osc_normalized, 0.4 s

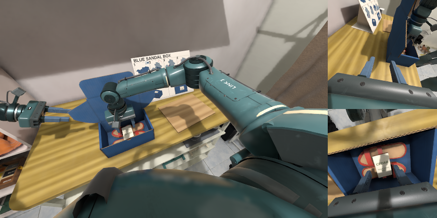R 466 0 82, 1 0 -100, 0 100 0, 62. L 583 222 158, -1 -86 -50, -100 -1 2, 44. Base. Head -25 45. Camera 103 -34 524, 64 -30 -71, -42 -91 0

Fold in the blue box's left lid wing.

[0.001, -0.350, 0.204, 0.001, -0.004, 0.000, 0.42, 0.000, 0.000, 0.000, 0.000, 0.000, 0.000, 0.21, 0.000, 0.000, 0.000, 0.000, 0.000]
